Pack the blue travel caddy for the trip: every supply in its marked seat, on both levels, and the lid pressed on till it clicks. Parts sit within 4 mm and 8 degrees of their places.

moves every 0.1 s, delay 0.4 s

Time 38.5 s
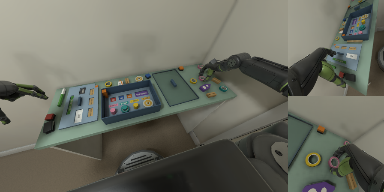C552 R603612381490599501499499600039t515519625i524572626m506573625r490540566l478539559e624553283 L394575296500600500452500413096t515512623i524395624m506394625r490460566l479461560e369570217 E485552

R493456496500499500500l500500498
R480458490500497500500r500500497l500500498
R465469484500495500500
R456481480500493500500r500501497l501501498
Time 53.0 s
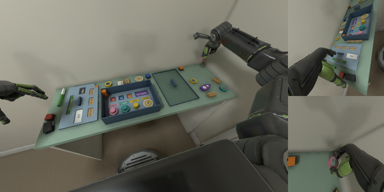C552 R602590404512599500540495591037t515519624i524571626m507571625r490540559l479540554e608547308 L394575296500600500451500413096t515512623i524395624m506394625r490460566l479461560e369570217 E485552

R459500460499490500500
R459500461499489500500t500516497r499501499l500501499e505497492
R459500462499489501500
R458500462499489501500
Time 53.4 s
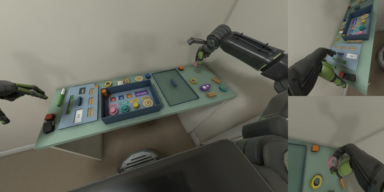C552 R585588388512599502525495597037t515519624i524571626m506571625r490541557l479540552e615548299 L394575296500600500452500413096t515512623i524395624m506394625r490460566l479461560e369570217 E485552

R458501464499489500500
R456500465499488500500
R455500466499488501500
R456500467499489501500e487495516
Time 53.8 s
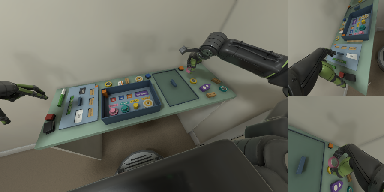C552 R568589371511599504510495599036t514519624i524571626m506571625r490542556l478542551e618548295 L394575296500600500452500413096t515512623i524395624m506394625r490460566l479461560e369570217 E485552

R455500468499489500500e483493521
R454499469499489500500e479494525
R453500471499489501500e475494527
R453500472499488501500
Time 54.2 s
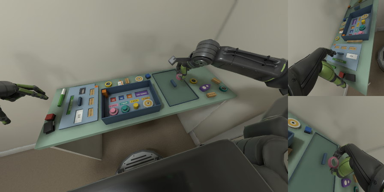C552 R550589356511599505493496600036t514519624i524571625m506571625r490542556l478542551e616548298 L394576296500600500452500413096t515512623i524395624m506394625r490460566l479461560e369570217 E485552

R452500473500488500500
R452499474500488500500
R451499476500488500500e455494529
R451499477499488500500e452491525
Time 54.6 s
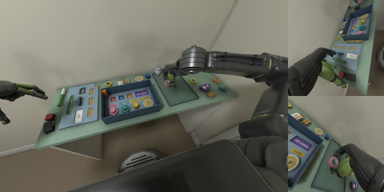C552 R530589343509599506477496597036t514519624i524571625m506571625r490542556l478542551e607545308 L394575296500600500452500413096t515512623i524395624m506394625r490460566l479461560e369570217 E485552

R450500478499488501500
R451500479500489501500
R451500479500488501500
R451501479500488500500e448497510
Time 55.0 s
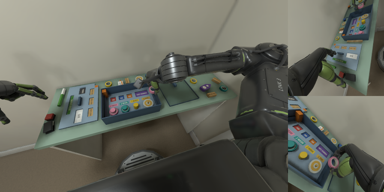C552 R512589333509599508462496592036t514519624i524571625m506571625r490542556l478542551e590543321 L394575296500600500452500413096t515512623i524395624m506394625r490460566l479461560e369570217 E485552

R452505479500488500500e451499507
R454509479500489501500e452503503
R462514483500491501500
R471517487500493501500
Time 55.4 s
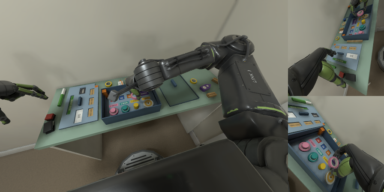C552 R487589323507599509445497583036t514519624i524571625m506571625r490542556l478542551e568541329 L394575296500600500452500413096t515512623i524395624m506394625r490460566l479461560e369570217 E485552

R482519491500495501500
R491518495500497501500
R497513498
R500506499
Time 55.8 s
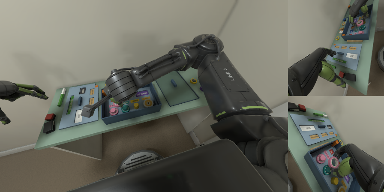C552 R468593315506599510432497573036t514519624i524571625m506571625r490542556l478542551e548542331 L394575296500600500452500413096t515512623i524395624m506394625r490460566l479461560e370570217 E485552

R501501499
R501500499
hold
hold
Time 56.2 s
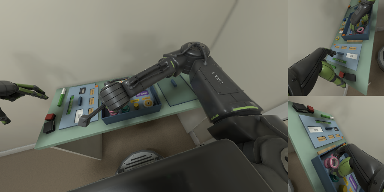C552 R462601312505599510429497570036t514519624i524571625m506571625r490542556l478542551e543547331 L394575296500600500452500413096t515512623i524395624m506394625r490460566l479461560e370570217 E485552

hold
hold
hold
hold
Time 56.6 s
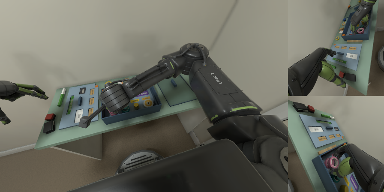C552 R462602312505599510429497570036t514519624i524571625m506571625r490542556l478542551e542548331 L394575296500600500452500413096t515512623i524395624m506394625r490460566l479461560e370570217 E485552

R501499500t502515497r500501500
R502499500
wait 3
R499501501
R498503502
R499504501
R501504500
R501503499
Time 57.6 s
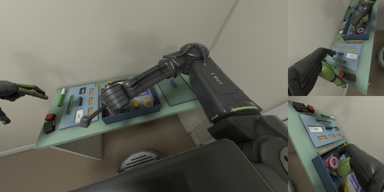C552 R462602313505599510429497570037t514519624i524571625m506571625r490543556l478542551e543548331 L394575296500600500452500413096t515512623i524395624m506394625r490460566l479461560e370570217 E485552

R501502499
R501502499
hold
hold
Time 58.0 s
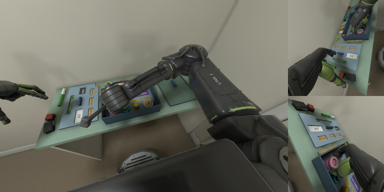C552 R461604313505599510429497570037t514519624i524571625m506571625r490543556l478542551e542549331 L394575296500600500452500413096t515512623i524395624m506394625r490460566l479461560e370570217 E485552

R501499500
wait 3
R502502499
R502505499t500512498i499493499m501495498
R501504500t500504500i500498500m500498500
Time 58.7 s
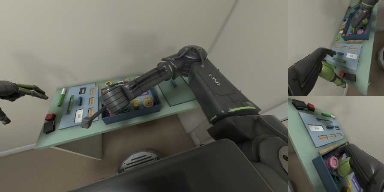C552 R461605313505599510429497570037t514519624i524571625m506571625r490543556l478542551e542550331 L394575296500600500452500413096t515512623i524395624m506394625r490460566l479461560e370570217 E485552

Rt500499500i500501500m500501500
Rt500497500i500503500m499503500
R501497499t500496500i500504500m500504500
R501488499
R502478501t501500500i500503500m500503500r500499502l500499502e502485500
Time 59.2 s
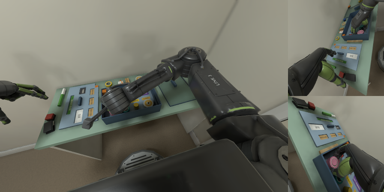C552 R461606313505599510429497570037t514519624i524571626m506571625r490543556l478542551e542551331 L394575296500600500452500413096t515512623i524395624m506394625r490460566l479461560e370570217 E485552

R506470509500499500500r500497504l500499503e511479500
R511468519500497500500t501497500i500506500m500506500r500498506l501498506
R518477532500496499500t500493500i500509500m500509500r500499503l500499504
R522487542500495499500r500500502l500500503
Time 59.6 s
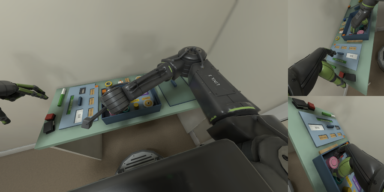C552 R461605313505599510429497570045t514515625i524575626m506575626r490543556l478542551e542550331 L394575296500600500452500413096t515512623i524395624m506394625r490460566l479461560e370570217 E485552

R524494547499494500500r500500502l500500502
R526497549499494500500
R526498548500494499500r500500502
R525499547500494499500r500500502l501500501e528502494
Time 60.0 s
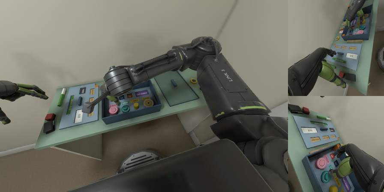C552 R464594319505599510427497568050t515514625i524579626m506579626r490540561l478540555e552543331 L394575296500600500451500413096t515512623i524395624m506394625r490460566l479461560e370570217 E485552

R525499548500494500500r500500502e523502494
R525499547500495500500r500500502l501500501e520502494
R525501547500495499500
R525503547500494499500l500499501
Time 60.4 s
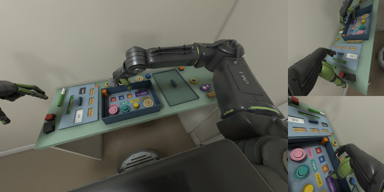C552 R475592342505599509421499561062t515508625i524585626m506585626r490540564l478540558e569545329 L394575296500600500452500413096t515512623i524395624m506394625r490460566l479461560e369570217 E485552

R522512540500494500500
R518521532500496500500
R511524518
R504522506501499500500
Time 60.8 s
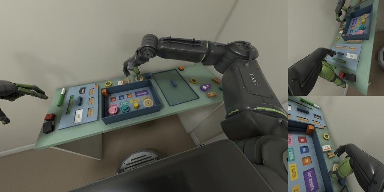C552 R484591360505599509416499555062t515508625i524585626m506585626r490540566l479540559e577546327 L394575296500600500451500413096t515512623i524395624m506394625r490460566l479461560e369570217 E485552

R501515500
R501507499
hold
R501500499
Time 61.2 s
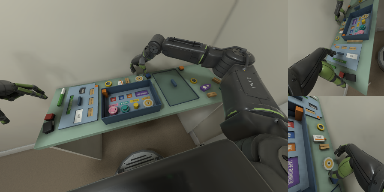C552 R492599376505600508413500549062t515508625i524585626m506585626r490540566l478539560e578551327 L394575296500600500452500413096t515512623i524395624m506394625r490460566l479461560e369570217 E485552

hold
hold
hold
R500506502
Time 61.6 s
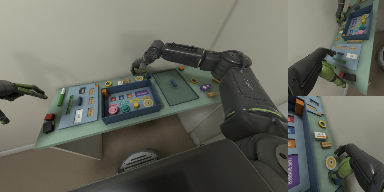C552 R493604377505599509413500548062t515508625i524585626m506585626r490540566l478539560e578553327 L394575296500600500452500413096t515512623i524395624m506394625r490460566l479461560e369570217 E485552

R498513505
R499516504
R500514501t500505500i500496500m500495500
R501510499
R501505499i500496500m500495500
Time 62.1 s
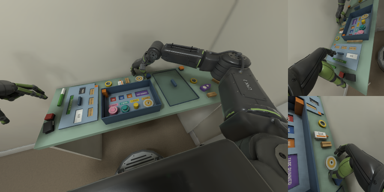C552 R492606377505599509413500549062t515508625i524585626m506585626r490540566l478539560e578554327 L394575296500600500452500413096t515512623i524395624m506394625r490460566l479461560e369570217 E485552

Rt500504500i500496500m500495500
Rt500504500i500495500m500495500
Rt500499500m500499500
Ri500494500
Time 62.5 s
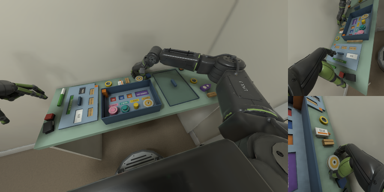C552 R492611378505599509413500549054t515512625i524582626m506581626r490540566l478539560e577557327 L394575296500600500452500413096t515512623i524395624m506394625r490460566l479461560e369570217 E485552

hold
Ri500497500
R501499500t501507499m500497499r500500499l500500499
Rt501513499i499495499m500494499r500500497l501500497
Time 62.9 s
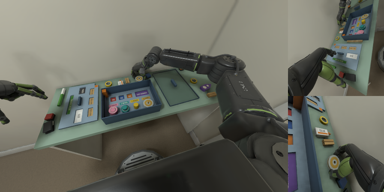C552 R492611378505599510413500549052t515512625i524579626m506579626r490540566l478539560e577557327 L394575296500600500452500413096t515512623i524395624m506394625r490460566l479461560e369570217 E485552

R501496499t501516498i499493498m500492498e500495500
R501487499i499492498r500500497l501501497e499492501
R501475499t501516498i499491499m500492498r500500497l501501497e500487501
R502462496
R504453490500499500500i499492499r500500497l500500498
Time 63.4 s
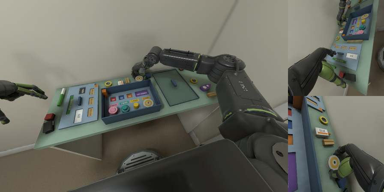C552 R492611378505599509413500549050t515513624i524577626m506578625r490540565l478539559e577557327 L394575296500600500452500413096t515512623i524395624m506394625r490460566l479461560e369570217 E485552

R508458475500498500500r500501497l500500498
R513471459500497500500
R516485449499496500500t500516498r500501498l500501498e530491486
R517492445499495500500e531493484
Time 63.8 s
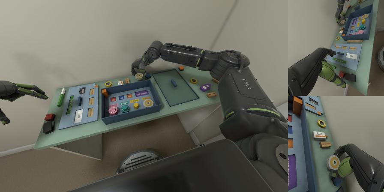C552 R492602377505599509413500549048t515513624i524577625m506577625r490540561l479540555e578552327 L394575296500600500451500413096t515512623i524395624m506394625r490460566l479461560e369570217 E485552

R516498445499495500500e528496484
R516500444499495500500r500501498l500501499
R516500444499493500500
R516501446499491500500
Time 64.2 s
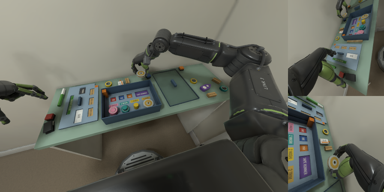C552 R496589362505599510411500545048t515513624i524576625m506577625r490541558l479540553e587547323 L394575296500600500452500413096t515512623i524395624m506394625r490460566l479461560e369570217 E485552

R512512457499491500500r499502499
R509523470499491500500
R505528484499494500500
R502524494
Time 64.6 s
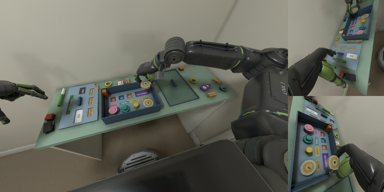C552 R503589339504599510407500537048t514513624i524576625m506577625r490542556l478541551e599546316 L394575296500600500452500413096t515512623i524395624m506394625r490460566l479461560e369570217 E485552

R500515498
R500507499
R501502499500499500500
R501500500
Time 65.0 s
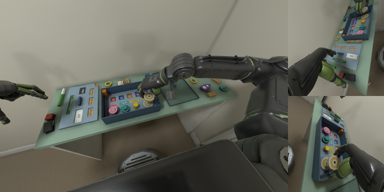C552 R506597326503599510403500526048t514513624i524576625m506577625r490543556l478542551e604550312 L394575296500600500452500413096t515512623i524395624m506394625r490460566l479461560e369570217 E485552

hold
hold
hold
hold
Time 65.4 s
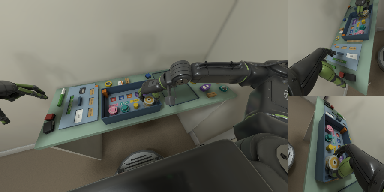C552 R506601325503599510403500525048t514513624i524576625m506577625r490543556l478542551e604552312 L394575296500600500452500413096t515512623i524395624m506394625r490460566l479461560e369570217 E485552

hold
R498502500
R496505500
R498505500
R500504499
R501504499
R501503499
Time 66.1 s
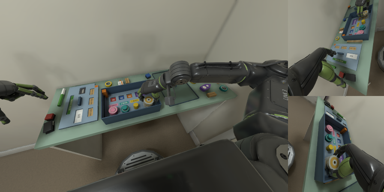C552 R506602325503599510403500525048t514513624i524576625m506577625r490543556l478542551e604552312 L394575296500600500452500413096t515512623i524395624m506394625r490460566l479461560e369570217 E485552

R501502500
hold
R500500500
hold
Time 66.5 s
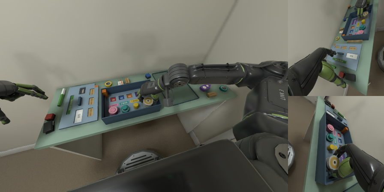C552 R505604325503599510403500525048t514513624i524576625m506577625r490543556l478542551e603553313 L394575296500600500452500413096t515512623i524395624m506394625r490460566l479461560e369570217 E485552

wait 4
Rt502516498
hold
R500500500
hold
hold
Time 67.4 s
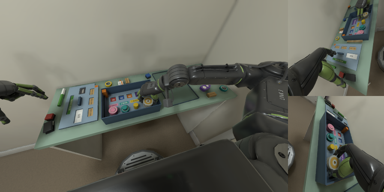C552 R505605325503599510403500525048t514513624i524576625m506577625r490543556l478542551e603554313 L394575296500600500452500413096t515512623i524395624m506394625r490460566l479461560e369570217 E485552

hold
R500502500e501498500
R500505500t500512499i499494499m500495499e501500500
R500504500t500504500i500498500m500498500
Rt500499500i500501500m500501500
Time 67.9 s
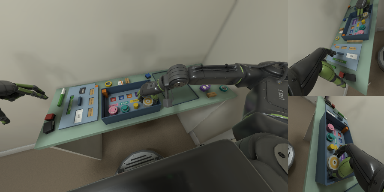C552 R505605326503599510403500525048t515513624i524576625m506577625r490543556l478542551e603554313 L394575296500600500452500413096t515512623i524395624m506394625r490460566l479461560e369570217 E485552

Rt500497500i500504500m500504500
R501498500t500496500i500506500m500506500
R501489500t500496500i500507500m500507500r500498504l500499502
R502478500t500501500i499500500m501500500r501497510l501497508
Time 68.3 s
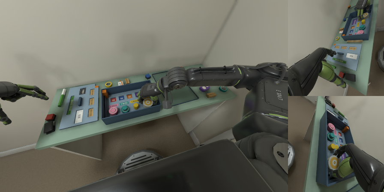C552 R505607326503599510403500525050t515512624i524576625m506577625r490543556l478542551e603555313 L394576296500600500452500413096t515512623i524395624m506394625r490460566l479461560e369570217 E485552

R506468503500501500500t500508500i500495500m500496500
R513464507500503500500t500505500i500496500m500496500r500499506l501499506
R526473516499505500500t500502500i500499500m500499500
R539488523498507500500t500506500i500497500m500496500r500500499l500501500
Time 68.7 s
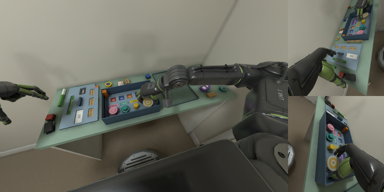C552 R505604326503599510403500525060t515508624i524583625m506583625r490542558l478541552e603554313 L394576296500600500452500413096t515512623i524395624m506394625r490460566l479461560e369570217 E485552

R546497527498509500500t500501500i500501500m500499500r500500501
R547499528498509500500i500501500m500501500
R547499528498509500500m500502500r500500501
R546500528498508500500l500500501
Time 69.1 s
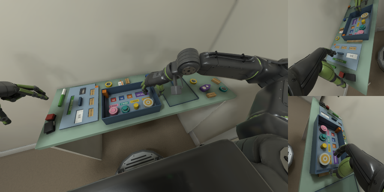C552 R511593329503599510404500529051t515513625i524579625m506579625r490540566l479539560e608549309 L394576296500600500452500413096t515512623i524395624m506394625r490460566l479461560e370570217 E485552

R545500528498508500500
R546499528498509499500
R545499527499509499500
R545500528499508500500
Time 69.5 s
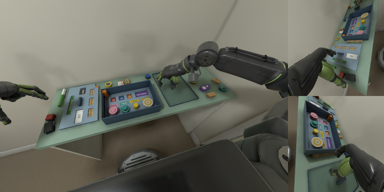C552 R533592342503600506409501542050t515514625i524579625m506579625r490540566l479539559e618550296 L394576296500600500452500413096t515512623i524395624m506394625r490460566l479461560e369570217 E485552

R545500528498508500500
R545501528498509500500
R545504527499509500500
R544508526499508500500
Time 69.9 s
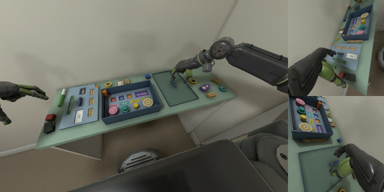C552 R552592354504600503415502553050t515514625i524579625m506579625r490540566l478539560e622551289 L394576296500600500452500413096t515512623i524395624m506394625r490460566l479461560e369570217 E485552

R540514524499507500500
R534519521499506500500
R521521513499504500500
R511519506500503500500
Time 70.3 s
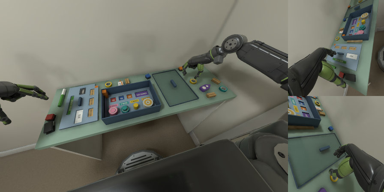C552 R569593365503600500422503562050t515514625i524579625m506579625r490540566l478539560e623551287 L394576296500600500452500413096t515512623i524395624m506394625r490460566l479461560e369570217 E485552

R504512502
R502506500
R500502500
hold
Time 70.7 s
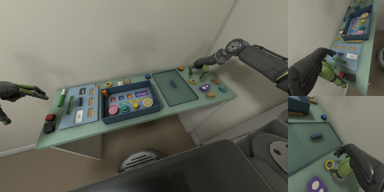C552 R584602374502600497428504569050t515514625i524579625m506579625r490540566l478539560e622553289 L394576296500600500452500413096t515512623i524395624m506394625r490460566l479461560e369570216 E485552

hold
hold
hold
hold
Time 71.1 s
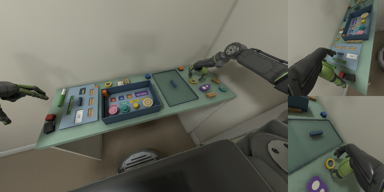C552 R585605374503600498429503570050t515514625i524579625m506579625r490540566l478539560e622553289 L394576296500600500452500413096t515512623i524395624m506394625r490460566l479461560e369570217 E485552

hold
R499499499
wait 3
R500507499
R500514499
R500517500
R500515500t500505500i500495500m500495500
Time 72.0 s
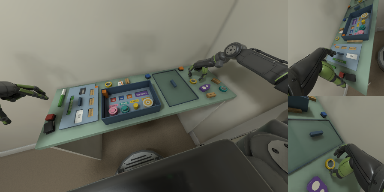C552 R584604374503600498428503570050t515514625i524579625m506579625r490540566l478539560e622553289 L394576296500600500452500413096t515512623i524395624m506394625r490460566l479461560e369570217 E485552

R500510500
R500505499t500505500i500495500m500495500
Rt500505500i500495500m500495500
R500501499i500495500m500495500
